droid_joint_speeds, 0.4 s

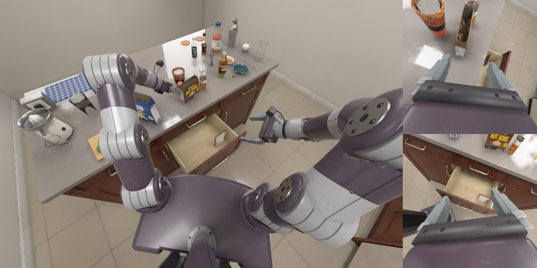R joints 26 -3 18 133 68 53 22, 361 -151 1151, 38 64 -67, 92 -30 25, 94. L joints 19 34 7 91 65 38 79, 607 246 1115, 57 -39 -72, -53 -85 5, 86. Torso joints 786. Camera 10 9 1647, 51 7 -86, 13 -99 0

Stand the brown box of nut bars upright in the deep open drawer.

[0.01, -0.01, 0.00, 0.01, 0.00, 0.00, 0.00, 0.00, -0.08, 0.44, -0.04, -0.50, 0.14, 0.00, -0.10, 0.09, 0.000]
